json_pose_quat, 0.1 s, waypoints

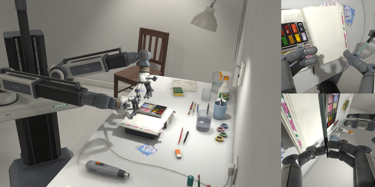R 516 450 180, -25 85 -46, -46 32 83, 0, tips 0 -11 129, 12 6 130, -12 7 130. L 423 539 177, 34 -16 -93, 39 -87 30, 54, tips 0 42 142, 12 -29 131, -12 -29 131. Camera 1662 -118 872, -80 41 -43, 44 90 3
{"right": {"position": [0.516, 0.450, 0.180], "rotation": [0.020, -0.268, 0.811, 0.519], "gripper": 0.000, "thumb": [0.000, -0.011, 0.129], "index": [0.012, 0.006, 0.130], "middle": [-0.012, 0.007, 0.130]}, "left": {"position": [0.423, 0.539, 0.177], "rotation": [0.121, 0.955, 0.226, 0.149], "gripper": 0.054, "thumb": [0.000, 0.042, 0.142], "index": [0.012, -0.029, 0.131], "middle": [-0.012, -0.029, 0.131]}}

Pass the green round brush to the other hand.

{"right": {"position": [0.515, 0.451, 0.180], "rotation": [0.020, -0.270, 0.811, 0.519], "thumb": [0.000, -0.006, 0.126], "index": [0.012, 0.002, 0.128], "middle": [-0.012, 0.001, 0.127]}, "left": {"position": [0.432, 0.515, 0.184], "rotation": [0.166, 0.953, 0.194, 0.163], "gripper": 0.038, "thumb": [0.000, 0.032, 0.130], "index": [0.012, -0.023, 0.131], "middle": [-0.012, -0.022, 0.131]}}
